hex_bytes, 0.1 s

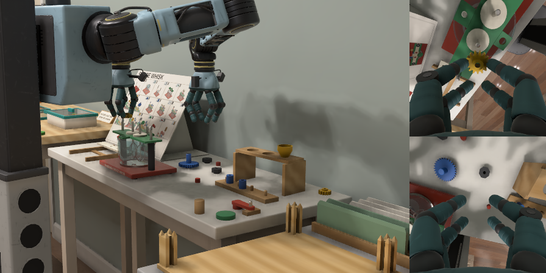R -1 259 1725, 0 100 0, 80 0 -61, 31, tips 19 -23 131, 19 23 131, -19 23 131, -19 -23 131. L -256 258 1826, 0 100 -1, -43 -1 -90, 23, tips 18 20 131, 19 -20 131, -19 -14 129, -19 14 129. Base. Camera 430, 0 18 98, 100 0 0

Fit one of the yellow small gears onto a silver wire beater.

800800800800800800BA880080080080080080080080080080080080086080181082580D80EEC8800800800800800800800800800800800800800800800
